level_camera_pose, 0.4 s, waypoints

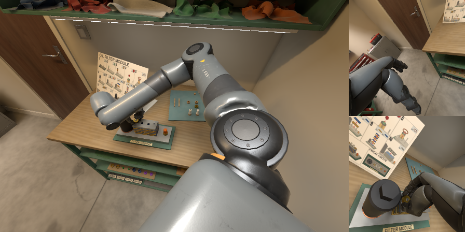R -198 508 432, 0 100 0, 60 0 80, 19, tips 15 28 123, 25 61 124, 6 66 125, -13 42 58. L -547 370 48, 0 100 0, 74 0 -67, 96, tips 17 13 122, 29 -106 123, 6 -107 125, -18 -107 121. Base. Head -48 48. Camera 624, 0 74 67, 100 0 0
R450627358500600500560500580019t500500500i500500500m500500500r500500500 L363593262500600500574500433096t500500500i500500500m500500500r500500500 B500500500 E500500

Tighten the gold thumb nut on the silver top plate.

R450627357500600500506500600024t500497500i500502500m500503500 L363592262
